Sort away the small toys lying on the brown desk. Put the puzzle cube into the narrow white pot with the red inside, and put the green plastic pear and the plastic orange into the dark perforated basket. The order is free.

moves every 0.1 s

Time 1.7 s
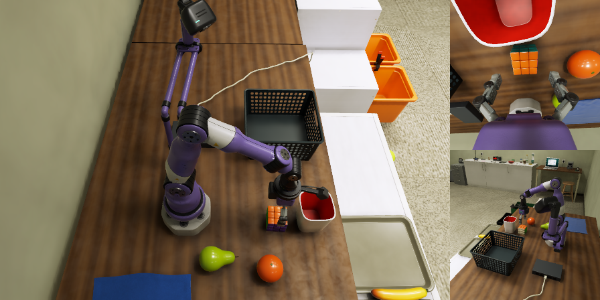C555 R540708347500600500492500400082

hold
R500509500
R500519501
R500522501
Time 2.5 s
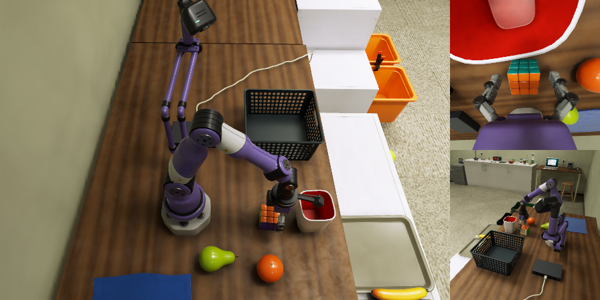C555 R540720348500600500492500400082

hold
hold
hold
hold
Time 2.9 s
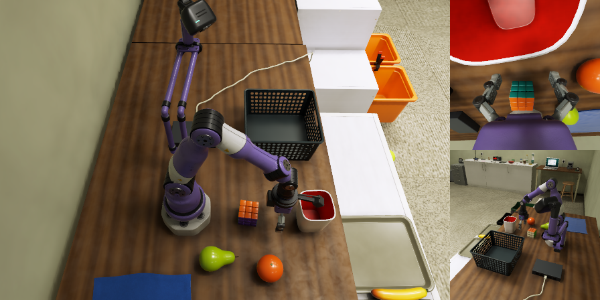C555 R540720348500600500492500400082

hold
R499491500
R497481502501501500500
R490477507501504500500
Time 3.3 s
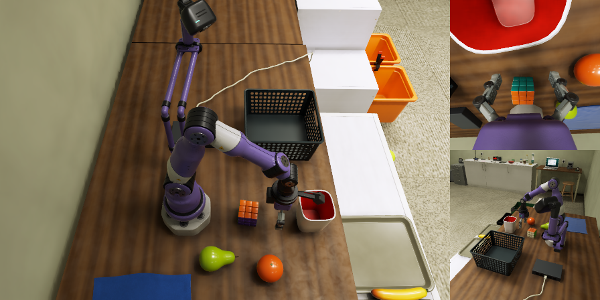C555 R539714348500600501490501400082

R482478512500506500500
R479485514500505500500
R479493513500503500500
R483498509
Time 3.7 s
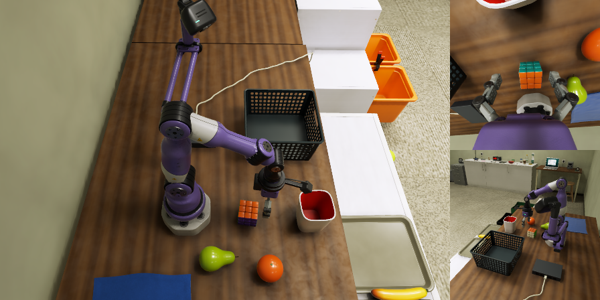C555 R532709353501600500484500401082

R488501506
R493501503
hold
hold
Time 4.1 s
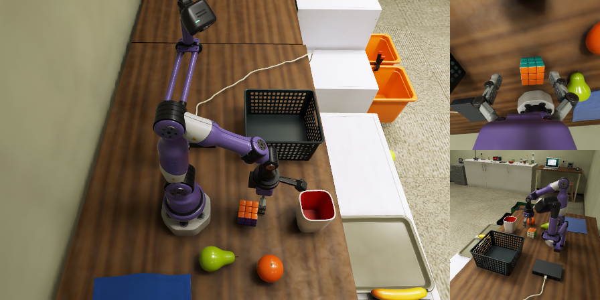C555 R528709355501600500484500401082

R500501500
hold
hold
R490498497500501500500
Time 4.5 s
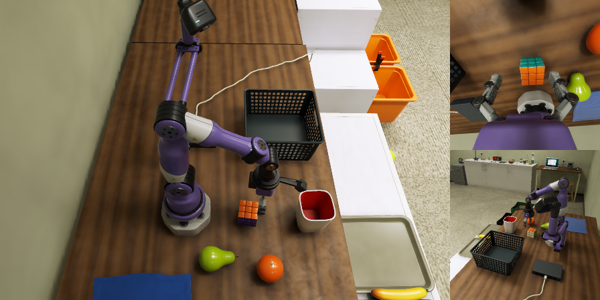C555 R528709355501600500484500401082

R480498495
R479506494500500500500
R483516495500498501500
R490521497
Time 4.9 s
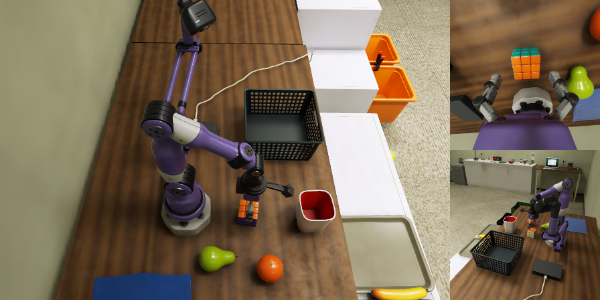C555 R520713353500600501485501401082

R496521499
R499516500
R500511500
hold
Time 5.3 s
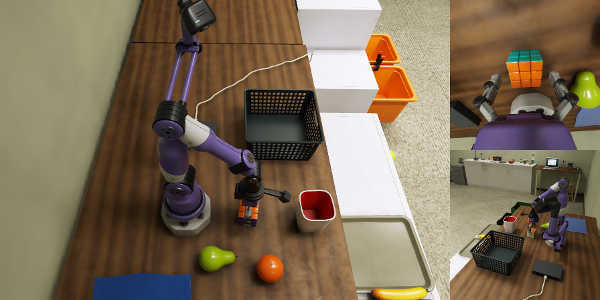C555 R519719352500600500485500401082

R500501500
hold
hold
R500500500500500500460
R500500500500500500460
R500500500500500500460
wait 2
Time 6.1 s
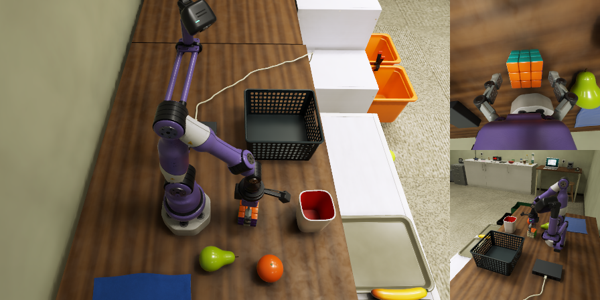C555 R519720352500600500485500401076

R500500500500500500460
R500500500500500500460
R500501500500500500490
R500493500500500500490
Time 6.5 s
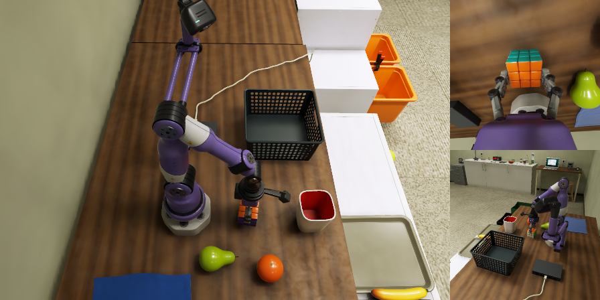C555 R519720352500600500485500401056

R500480500499499500490
R503464500
R507451500500497500500
R517447499500495500500
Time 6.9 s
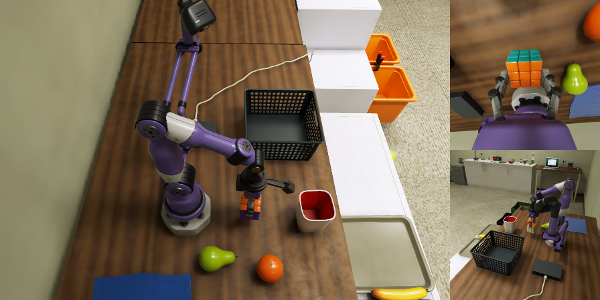C555 R521705352500600500487500401056

R530451498500495501500
R542461498500495501500
R552471497500494500500
R557480497500494499500
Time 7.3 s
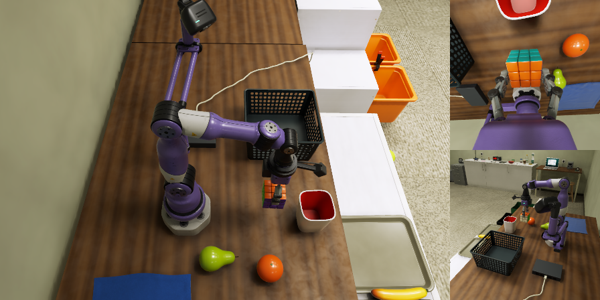C555 R538687351499600500495500400056

R558488497500494498500
R553494497500495498500
R545500497500497499500
R534505498500498499500
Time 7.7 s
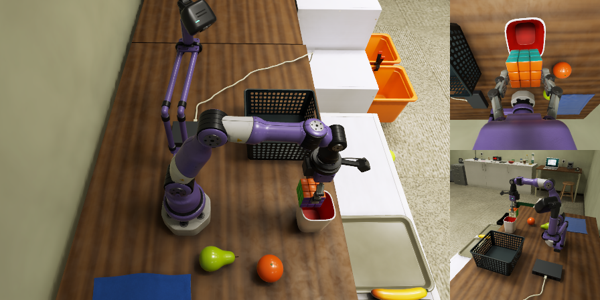C555 R560684350499600500502500400056

R522510499
R511510500
R504505500
hold
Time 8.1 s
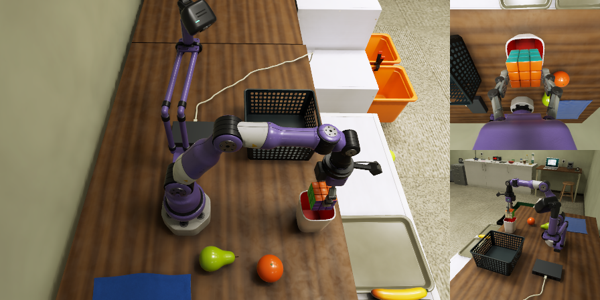C555 R566687349500600500503500400056

hold
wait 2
R501511499500499500500
R501522499
R500528499
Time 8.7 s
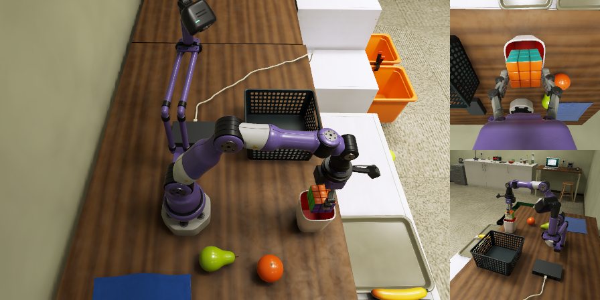C555 R566692349500600500504500400056

R500528500
R500524500
R500519500
R500514500
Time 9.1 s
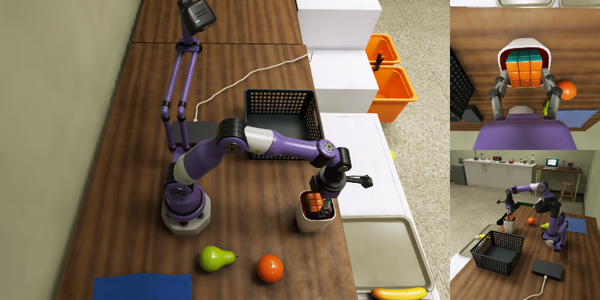C555 R566703349500600500504500400056

R500510500
R500505500
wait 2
R500500500500500500510
R500500500500500500504
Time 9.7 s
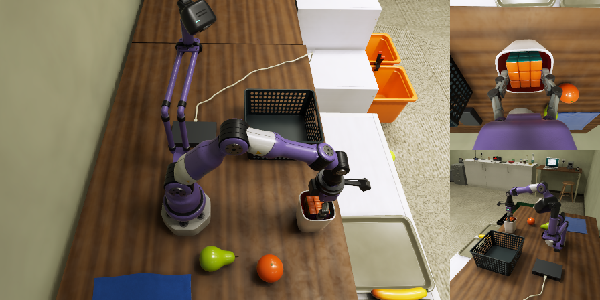C555 R566706349500600500504500400056

hold
hold
hold
hold
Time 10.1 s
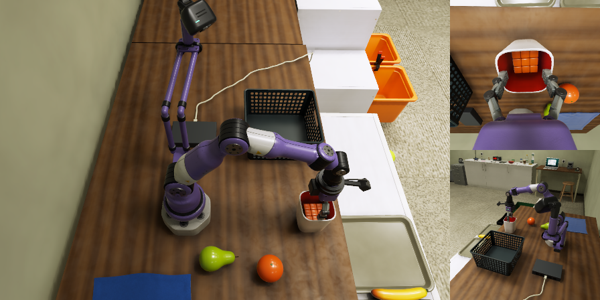C555 R566706349500600500504500400061

hold
hold
R500498500
R500491500
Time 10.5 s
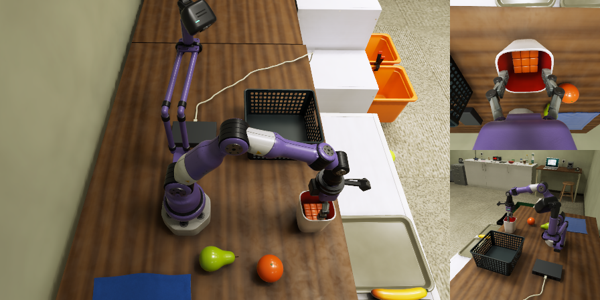C555 R566705349500600500504500400060

R500485500
R500489500
hold
hold
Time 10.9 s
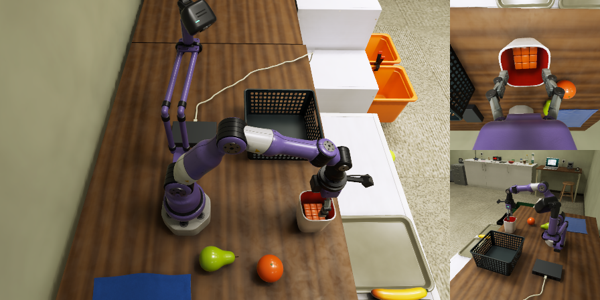C555 R566701349500600500504500400060

hold
R494493494500502500522
R487487486500505500500
R478492475500510500500
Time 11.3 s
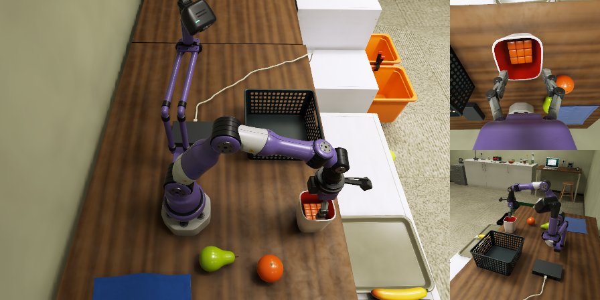C555 R562698345500600500499500400066

R470502466500513500500
R467509462500515500500
R466512462500517501500
R467514463500517501500
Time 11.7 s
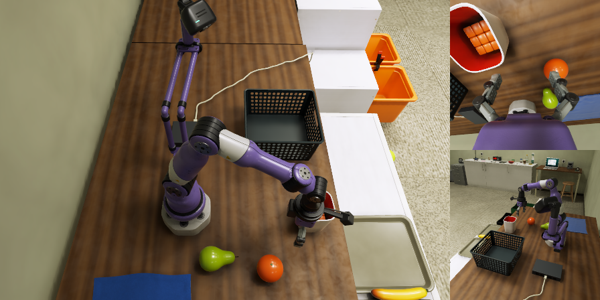C555 R548702329500600501475501403082

R468516465499517501500
R471516469499516501500
R476515473499514501500
R483513480499510501500
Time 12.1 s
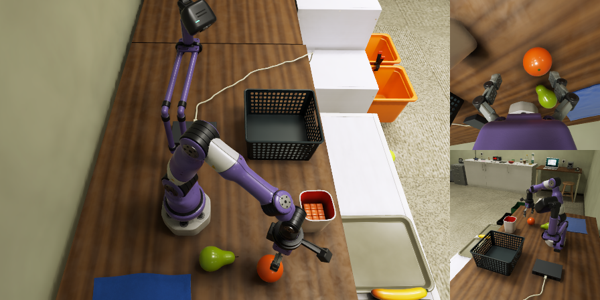C555 R536709316500600501454501411082

R489510487499506500500
R494505494500503500500
hold
hold
hold
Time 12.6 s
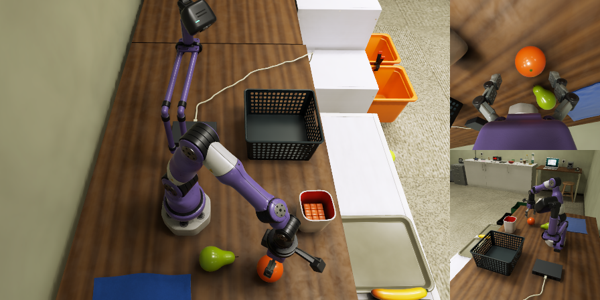C555 R534710314500600501451501413082

R497512496499502500500
R494524492498504501500
R495530494499503501500
R498529498
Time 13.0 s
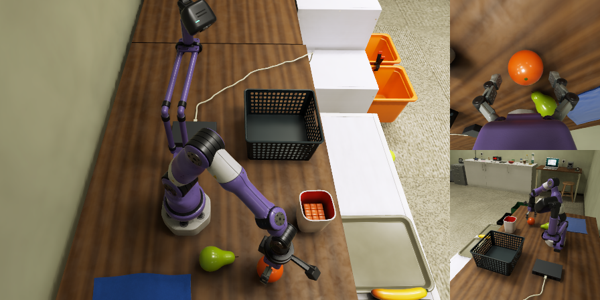C555 R532719311499600500447499415082

R499523500
R500516500
R500508500
hold
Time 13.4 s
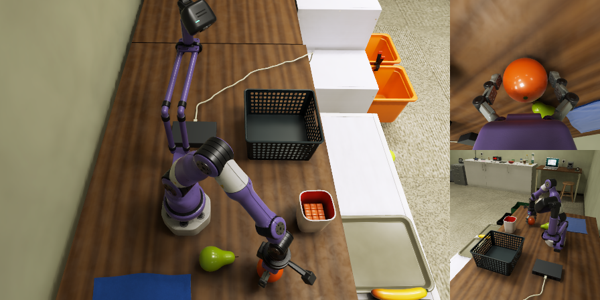C555 R532727311499600500447499415082

hold
R500500500500500500460
R500500500500500500460
R500500500500500500460
hold
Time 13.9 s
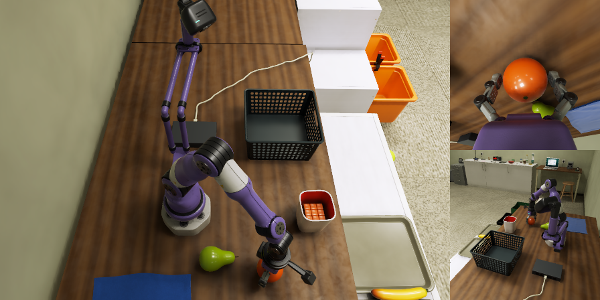C555 R532727311499600499447499415074

R500500500500500500460
R500500500500500500490
R500498500500500500490
R500486502500500499490
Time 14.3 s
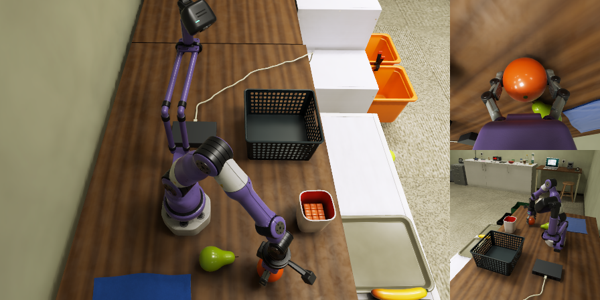C555 R532725311500600499447499415069

R501473506501498499500
R505465520501492500500
R508463535500487500500
R510468547500482500500
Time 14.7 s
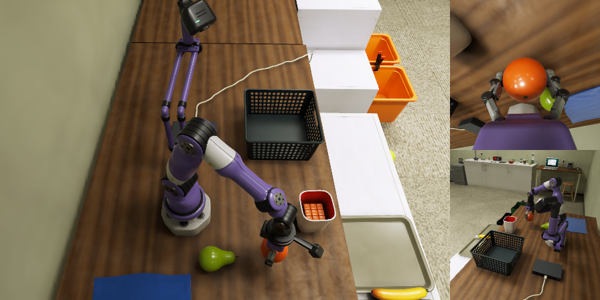C555 R534712320501600499457499410069

R512475553501479501500
R513481555501478501500
R513484557501477500500
R512485557502477500500
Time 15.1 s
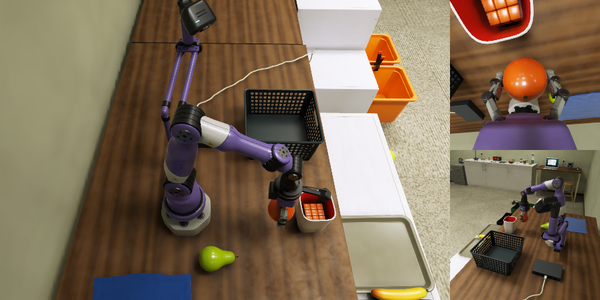C555 R540702347500600498493498400069

R512486558502477500500
R513487558501478500500
R513487558501479500500
R513487557502480500500
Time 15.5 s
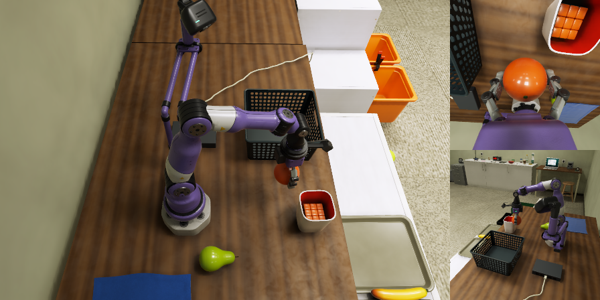C555 R546696372500600499525499403069

R513487558502481500500
R513487558501483500500
R513488558501485500500
R514491558501486500500
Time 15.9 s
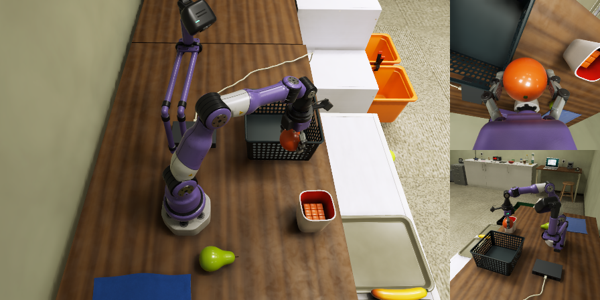C555 R552690397500600499548499412069

R513494557501488500500
R512501552501490499500
R511508545501492499500
R508512534501494499500
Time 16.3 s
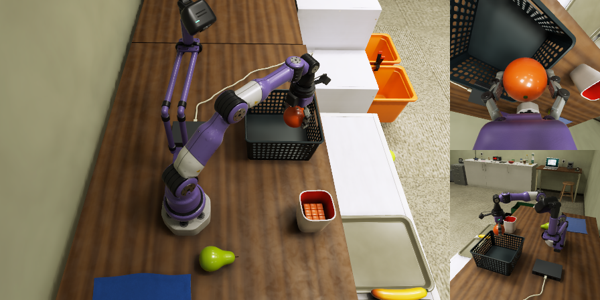C555 R556691416500600499558499419069

R505512523501496499500
R503507512
R502502504501499500500
hold
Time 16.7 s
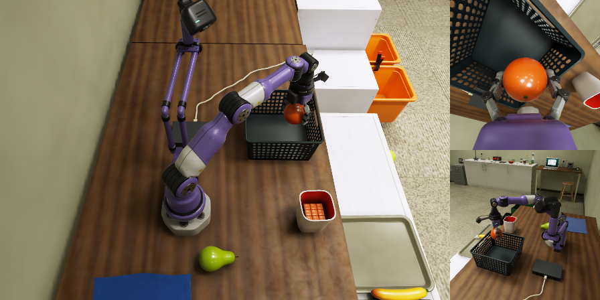C555 R558694422500600500562500421069

hold
R502509507500499500500
R503520513500498500500
R503532513500498500500
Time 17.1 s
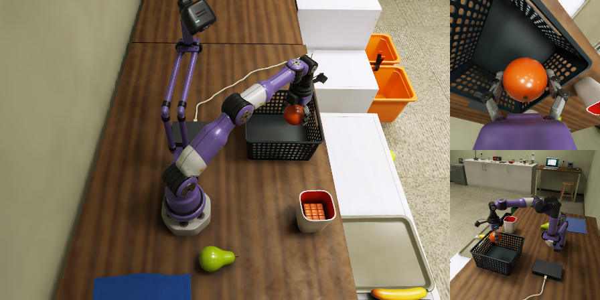C555 R559700426500600500563500422069

R503540510
R502542506501499500500
R501538503
R500532500
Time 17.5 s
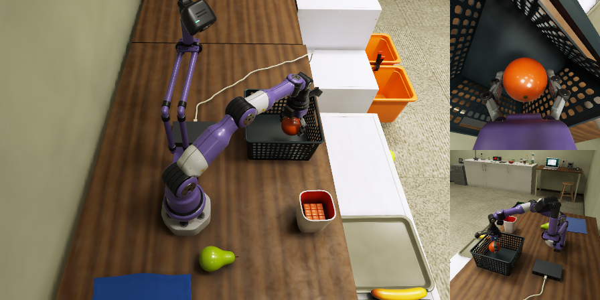C555 R560718428500600500564500423069

R499526499500500500500
R500518500
R500512500
R500506500
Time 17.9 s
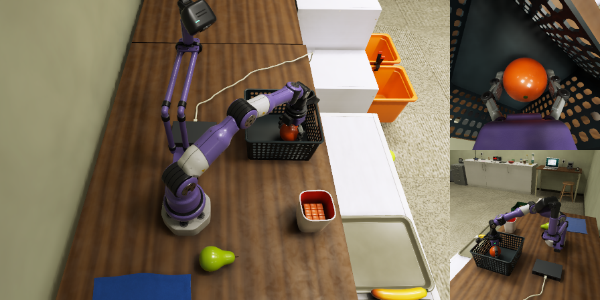C555 R559725428500600500564500423069

hold
hold
hold
R500500500500500500513
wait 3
